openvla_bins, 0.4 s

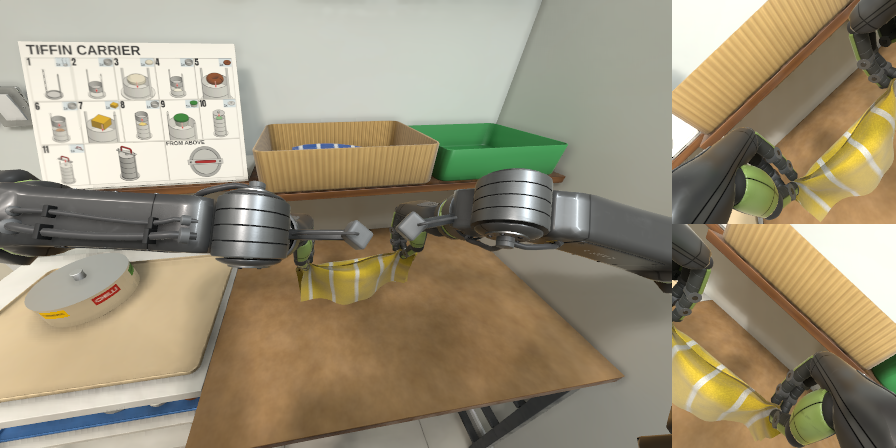R 129 47 444, -6 70 71, -29 -70 66, 0, tips 16 34 124, 23 51 124, 7 46 125, -10 43 56, -22 42 51. L -59 68 424, 0 70 71, -3 71 -70, 0, tips 18 -37 124, 23 -52 125, 3 -46 125, -10 -43 56, -22 -42 51. Base. Head -9 34. Camera 1317, 0 -82 -57

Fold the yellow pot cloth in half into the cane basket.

128 128 127 128 128 128 0 128 128 128 128 128 128 128 128 128 128 128 128 128 128 128 128 127 127 128 128 128 0 128 128 128 128 128 128 128 128 128 128 128 128 128 128 128 128 128 128 128 128
